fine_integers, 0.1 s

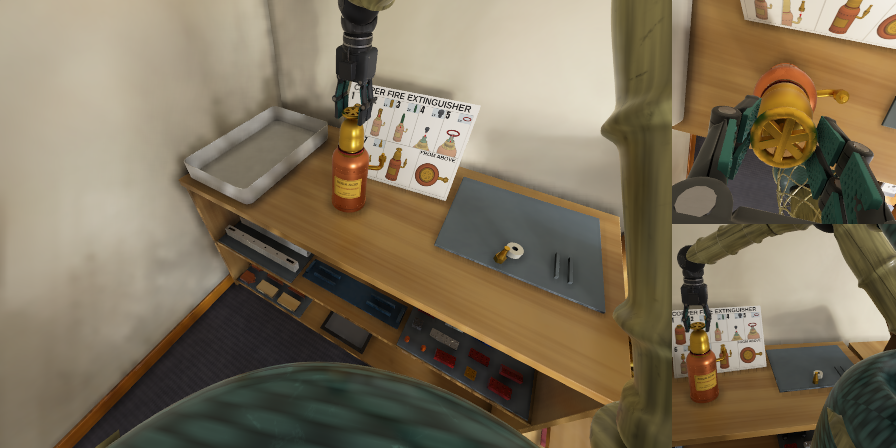R 821 110 310, 0 2 -100, -36 -93 -1, 55. Camera 127 15 655, 66 13 -74, 20 -98 0
82062,11009,30963,-30733,5728,107,5470

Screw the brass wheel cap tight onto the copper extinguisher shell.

82033,10690,30548,-28716,12811,58,4525
